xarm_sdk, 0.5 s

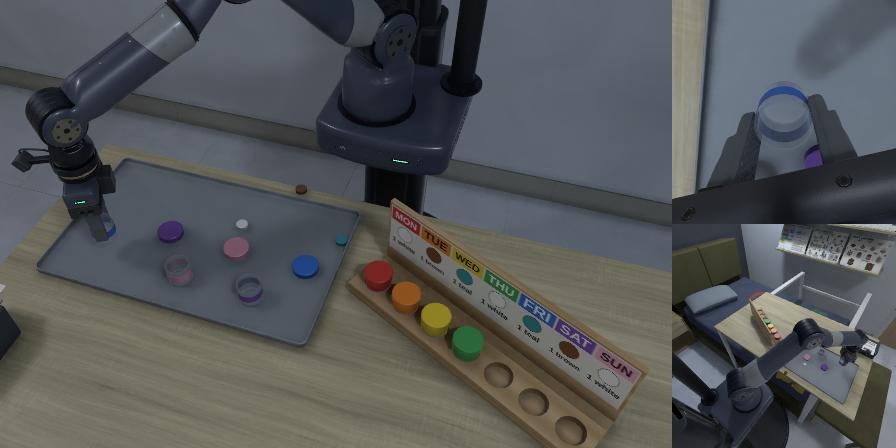R 565 -330 76, 1 0 -100, -84 -54 -1, 40. Base. Camera 1118 302 871, -63 -24 -74, -34 94 -1
arm.set_servo_cartesian([565.2, -330.3, 76.0, -179.6, -0.1, -57.6])
arm.set_gripper_position(310)
base.move(0.0, 0.0, 0.0)

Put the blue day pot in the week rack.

arm.set_servo_cartesian([566.8, -266.6, 117.8, -179.6, -0.1, -57.6])
arm.set_gripper_position(273)
base.move(0.1, -0.2, 0.0)
